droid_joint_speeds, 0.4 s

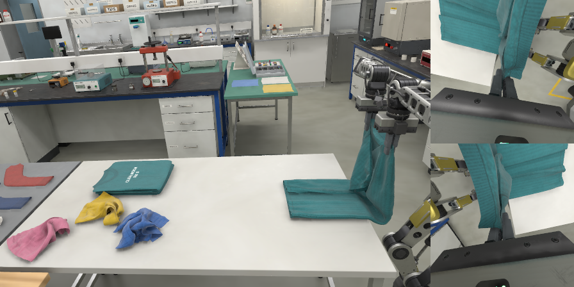R joints 112 36 -85 118 112 -97 -7, 340 -100 1068, 5 0 -100, 100 1 5, 4. L joints 112 36 -85 118 112 -97 -5, 339 97 1068, 5 0 -100, -100 -1 -5, 5. Torso joints 381. Base. Camera 770 1069 1571, 13 -90 -42, -99 -11 -8

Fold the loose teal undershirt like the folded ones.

[0.00, 0.00, 0.00, 0.00, 0.00, 0.00, 0.00, 1.00, 0.00, 0.00, 0.00, 0.00, 0.00, 0.00, 0.00, 0.97, 0.000, 0.030, 0.000, 0.000]
